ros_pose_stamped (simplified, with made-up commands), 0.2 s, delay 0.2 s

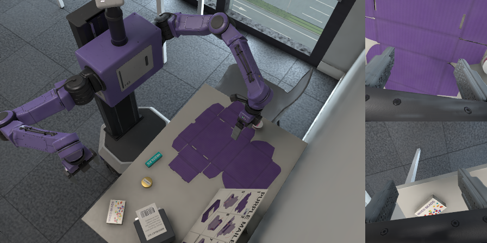R 309 -439 131, 0 0 -100, 0 100 0, 94. L 631 118 101, 1 -27 -96, 4 96 -27, 94. Base. Camera 868 -528 1230, -34 39 -86, 74 67 1
right_pose: {position: {x: 0.3086, y: -0.4388, z: 0.1307}, orientation: {x: -0.001, y: 1.000, z: -0.001, w: 0.001}}
right_gripper: {position: 0.0940}
left_pose: {position: {x: 0.6310, y: 0.1180, z: 0.1013}, orientation: {x: 0.019, y: 0.990, z: -0.137, w: 0.007}}
left_gripper: {position: 0.0940}
base: {forward: 0.0000, left: 0.0000, turn_left: 0.000}

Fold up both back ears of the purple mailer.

right_pose: {position: {x: 0.3085, y: -0.4390, z: 0.1306}, orientation: {x: -0.001, y: 1.000, z: -0.001, w: 0.001}}
left_pose: {position: {x: 0.6305, y: 0.1345, z: 0.0996}, orientation: {x: 0.006, y: 0.994, z: -0.108, w: 0.001}}
base: {forward: -0.0001, left: 0.0000, turn_left: 0.000}
